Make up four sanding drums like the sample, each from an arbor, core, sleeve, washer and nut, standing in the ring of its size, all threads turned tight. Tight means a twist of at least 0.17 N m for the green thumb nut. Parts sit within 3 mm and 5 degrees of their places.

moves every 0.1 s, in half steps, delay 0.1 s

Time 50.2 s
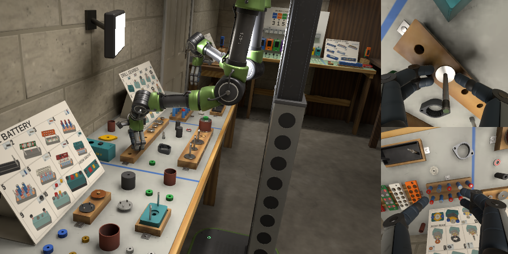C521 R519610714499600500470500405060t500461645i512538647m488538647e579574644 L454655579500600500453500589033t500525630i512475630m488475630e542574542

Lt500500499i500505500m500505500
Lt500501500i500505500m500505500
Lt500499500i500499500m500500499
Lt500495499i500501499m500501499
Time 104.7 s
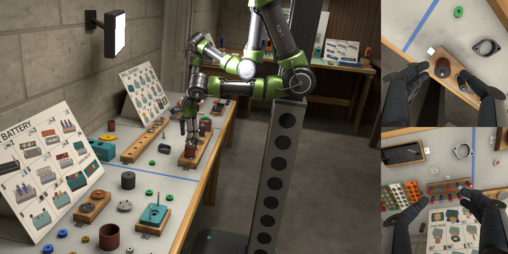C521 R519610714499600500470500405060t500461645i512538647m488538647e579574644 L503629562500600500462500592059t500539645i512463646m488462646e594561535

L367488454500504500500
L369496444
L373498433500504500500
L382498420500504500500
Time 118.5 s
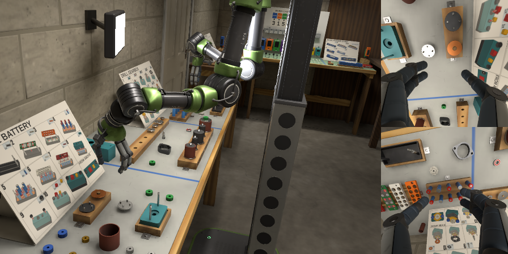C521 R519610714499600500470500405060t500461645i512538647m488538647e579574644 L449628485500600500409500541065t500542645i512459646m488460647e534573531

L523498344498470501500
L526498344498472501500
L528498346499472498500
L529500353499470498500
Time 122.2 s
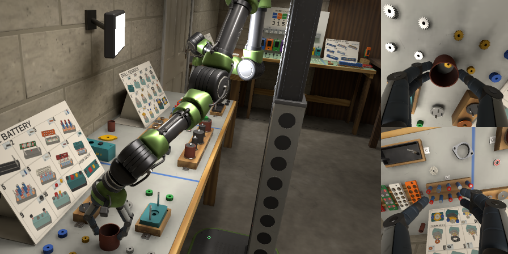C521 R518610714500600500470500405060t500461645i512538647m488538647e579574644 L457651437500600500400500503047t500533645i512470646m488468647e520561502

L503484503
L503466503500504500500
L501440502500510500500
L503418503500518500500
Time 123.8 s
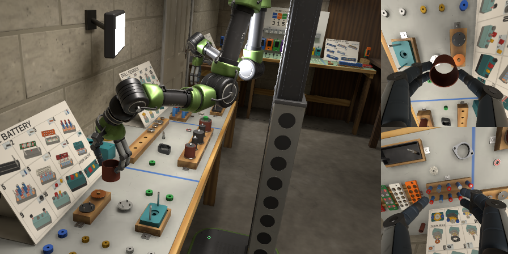C521 R518610714500600500470500405060t500461645i512538647m488538647e579574644 L450621479500600499409500541046t500532645i512470646m488468647e531572526

L494498651502526499500
L499500652501526502500
L505500652501526502500
L512498651501526502500
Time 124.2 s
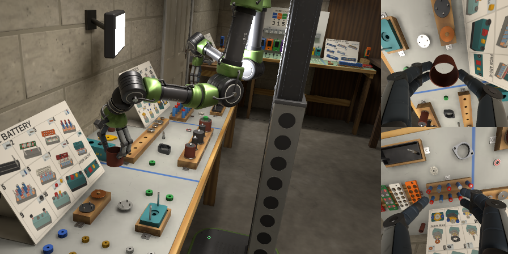C521 R519610714500600500470500405060t500461645i512538647m488538647e579574644 L448621505500600499417501555046t500532645i512470646m488468647e538574536

L519498650503526500500
L527498649503526500500
L535500647503526500500
L542500646501526502500
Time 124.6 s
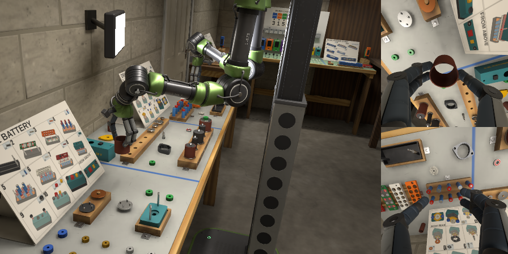C521 R519610714500600500470500405060t500461645i512538647m488538647e579574644 L451621528500600500425501566046t500532645i512471646m488468647e546574541

L550498642501526502500
L556498640501526502500
L564498638502526499500
L570500635502526499500
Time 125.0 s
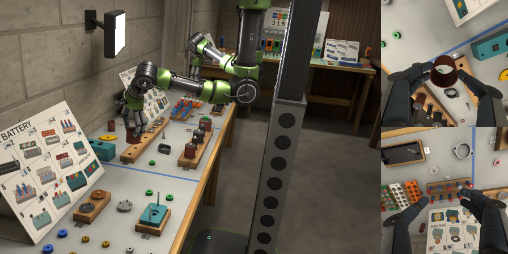C521 R519610714500600500470500405060t500461645i512538647m488538647e579574644 L457621547500600499434501575045t500532645i512471646m488468647e554574542

L579500630502526499500
L585498625503526500500
L594498617503526500500
L601498613503526500500
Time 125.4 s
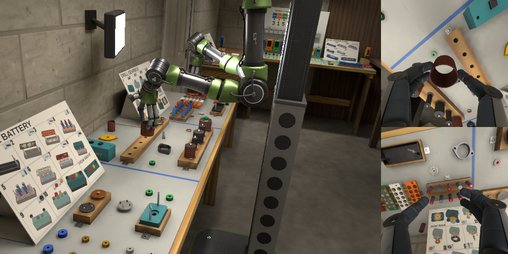C521 R519610714500600500470500405060t500461645i512538647m488538647e579574644 L469621567500600499444501583045t500532645i512471646m488468647e562573539

L610500605503526500500
L615500599503526500500
L621500591502526499500
L626500584502526499500
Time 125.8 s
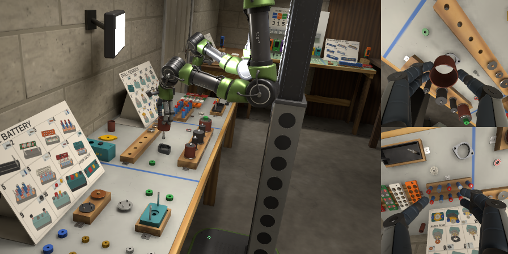C521 R519610714500600500470500405060t500461645i512538647m488538647e579574644 L485621584500600499457501590045t500532645i512471646m488468647e569571531

L632500576502526499500
L634500569502526499500
L632502560502526499500
L625506553502526499500
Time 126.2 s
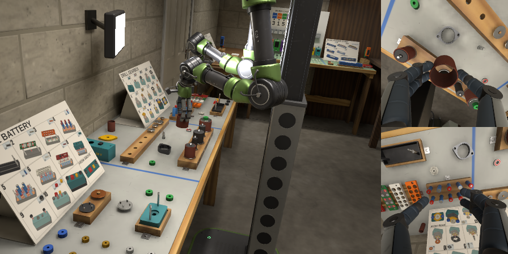C521 R519610714499600500470500405060t500461645i512538647m488538647e579574644 L504621596500600499469501595045t500532645i512471646m488468647e570569519

L602514541502526499500
L576522529502526499500
L547520517
Lm500513498
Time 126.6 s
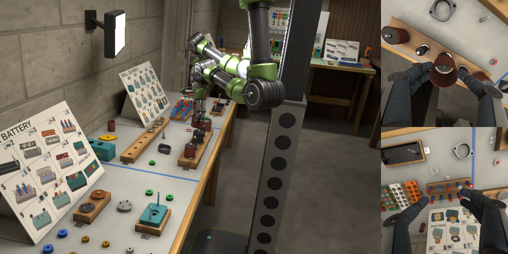C521 R519610714499600500470500405060t500461645i512538647m488538647e579574644 L519623603500600499483501598045t500532645i512471646m488468647e564567510

L511506504502504499500
hold
hold
hold
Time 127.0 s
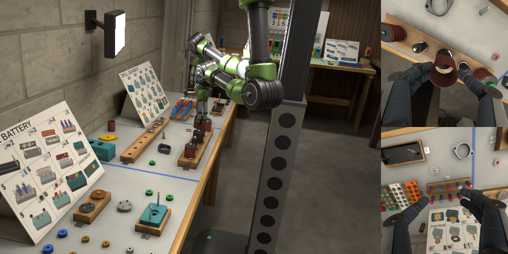C521 R519610714499600500470500405060t500461645i512538647m488538647e579574644 L521625603500600500486500599045t500532645i512471646m488467647e563567509

hold
hold
L502500499
L500500497
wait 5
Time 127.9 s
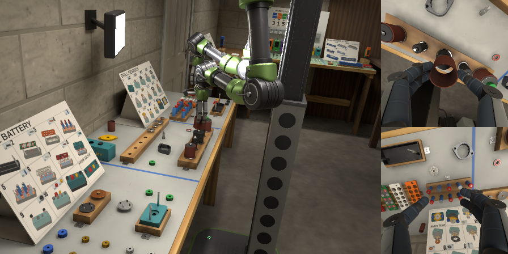C521 R519610714499600500470500405060t500461645i512538647m488538647e579574644 L521625603500600500486500599045t500532645i512471646m488467647e563567509

hold
L500504500497500497500
L498510501496500495500
L498520501
L500528500497500497500
L502532499
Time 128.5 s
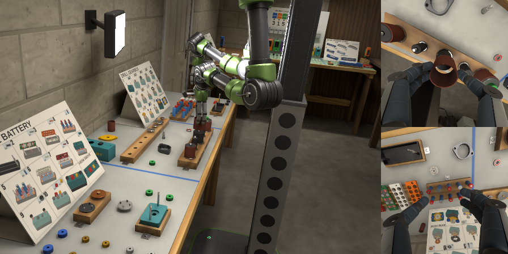C521 R519610714499600500470500405060t500461645i512538647m488538647e579574644 L521627603502600498486502599045t500532645i512471646m488467647e563568511

L502532499
L502538499
L502546499
L502554499
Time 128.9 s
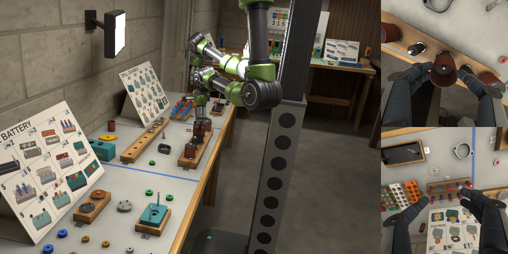C521 R519610714499600500470500405060t500461645i512538647m488538647e579574644 L521632603503600498486503599045t500532645i512471646m488467647e563568512

L500556500
L500550500
L502538499
L502524499
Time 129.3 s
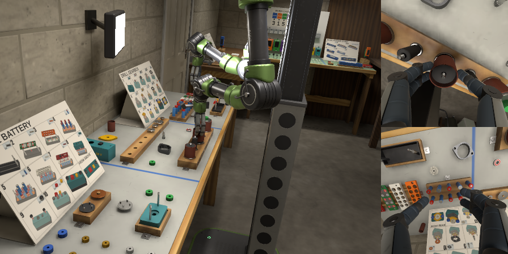C521 R519610714499600500470500405060t500461645i512538647m488538647e579574644 L521640603503600498486503599045t500532645i512471646m488467647e562568513

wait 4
Lt500494499i500503500m500507499
L503502500t500501500i500501500m500501500
Lt500502500i500499500m500499500
Lt500503500i500497500m500498500
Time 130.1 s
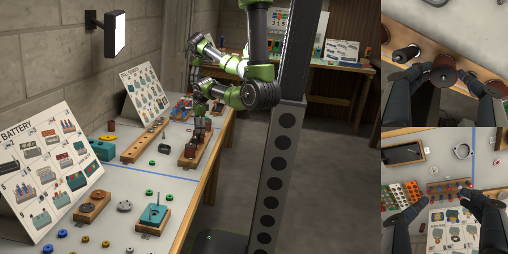C521 R519610714499600500470500405060t500461645i512538647m488538647e579574644 L521642603503600498486503599048t500533645i512470646m488466647e562569513

L502500499t500503500i500496500m500496500
Lt500506500i500492500m500494500
L502498499m500496500
Lt500503501
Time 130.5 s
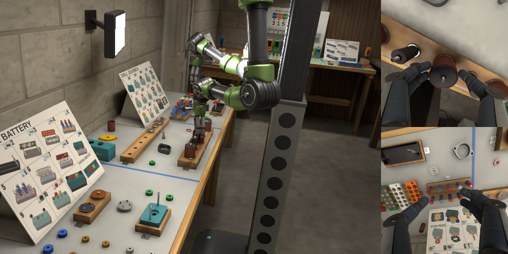C521 R519610714499600500470500405060t500461645i512538647m488538647e579574644 L521642603503600498486503599055t500536645i512466646m488463647e562569513

L502494499
L502474499t500501501
L502448499
L502422499
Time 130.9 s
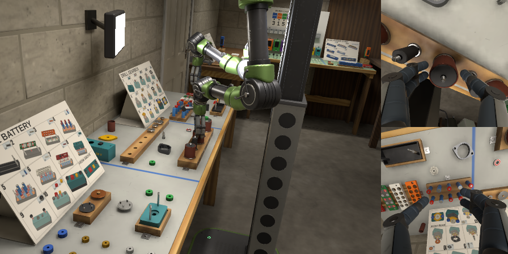C521 R519610714499600500470500405060t500461645i512538647m488538647e579574644 L521641603503600498486503599062t500540646i512461646m488461647e563568513

L502412499
L502430499
hold
hold
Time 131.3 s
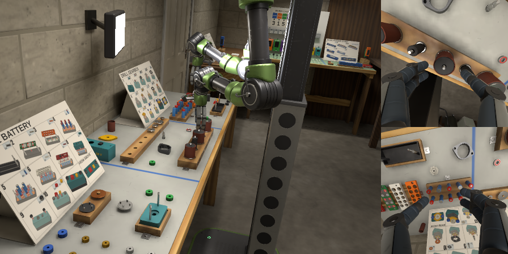C521 R519610714499600500470500405060t500461645i512538647m488538647e579574644 L521630603502600498486502599062t500540646i512461646m488461647e563568511

hold
hold
hold
B500498500
B502490500
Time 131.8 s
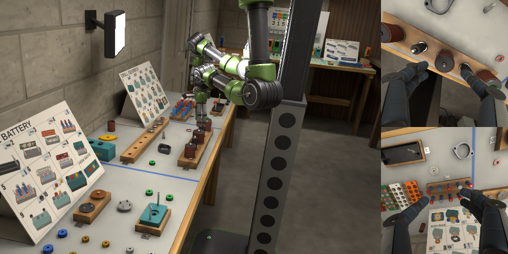C521 R519610714499600500470500405060t500461645i512538647m488538647e579574644 L521628603503600498486503599062t500540646i512461646m488461647e563568511

B506477501
B509465502
B511454502
B513446502
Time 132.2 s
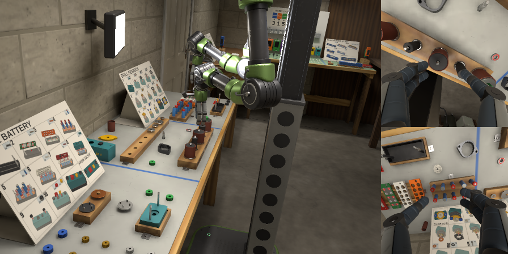C521 R519609720499600501471501404060t500461645i512538647m488538647e579574653 L521628610503600499485502599062t500540646i512461646m488461647e563568520

B514441502
B515439502
B515438502
B514441502
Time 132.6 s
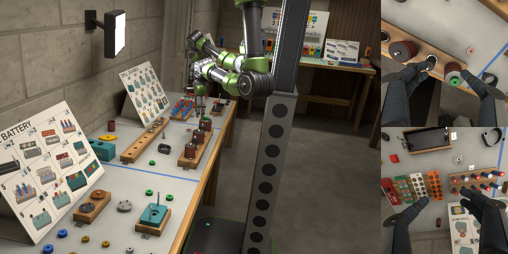C521 R518610747499600500471500404060t500461645i512538647m488538647e579574677 L521628636503600498485503599062t500540646i512461646m488461647e564568544

B513446502
B511453501
B509462501
B506474501
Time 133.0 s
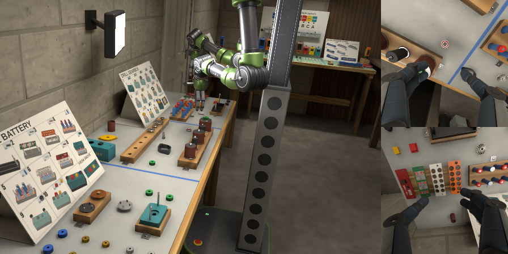C521 R518610770499600500472500404060t500461645i512538647m488538647e579574701 L521628659503600497484503599062t500540646i512461646m488461647e565568567

B504487501
hold
hold
hold
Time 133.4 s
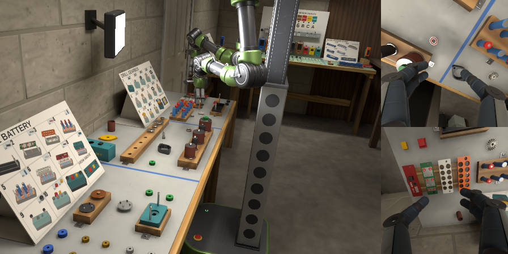C521 R517610777499600500472500404060t500461645i512538647m488538647e579574708 L521628666503600498484503599062t500540646i512461646m488461647e565568574

hold
hold
hold
hold
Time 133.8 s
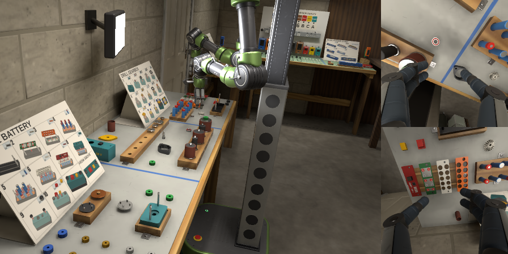C521 R517610776499600500472500404060t500461645i512538647m488538647e579574708 L521628665503600498484502599062t500540646i512461646m488461647e565568574

hold
hold
hold
hold
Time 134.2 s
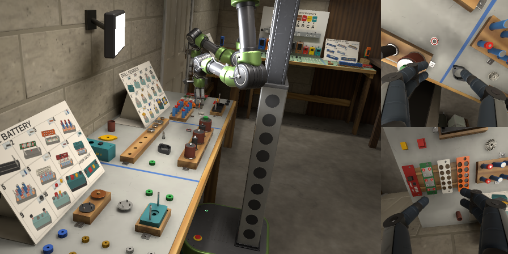C521 R517610776499600500472500404060t500461645i512538647m488538647e579574708 L521628666503600498484503599062t500540646i512461646m488461647e565568575

hold
L500500497t500499500i500501501m500501500
L486500481500494500500t500495500i500505501m500505500
L468498457501488502500i500505500
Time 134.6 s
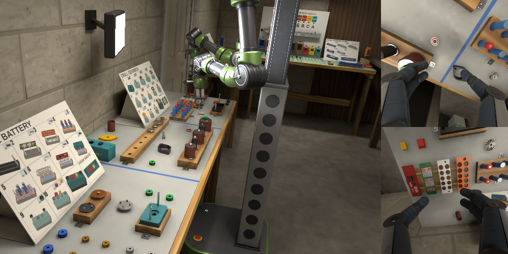C521 R517610776499600500472500404060t500461645i512538647m488538647e579574708 L521628666503600498484503599062t500540646i512461646m488461647e565568575

L441498432501482502500t500495500i500505500m500505500
L419498416501480502500t500498499i500502499m500502499
L397500412501480502500t500494499i500505499m500505499
L382500417500480503500t500497500i500502500m500502500
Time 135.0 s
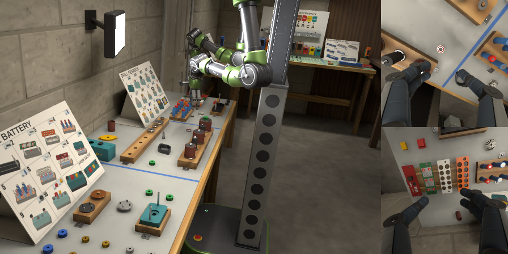C521 R517610776499600500472500404060t500461645i512538647m488538647e579574708 L514628658503600499477502597052t500535646i512466647m488466647e572567576

L369500429500480503500t500493499i500505500m500506500
L360498439500478503500t500501500i500500501m500500501
L352498452498478501500
L348498460498478501500i500498500m500498500
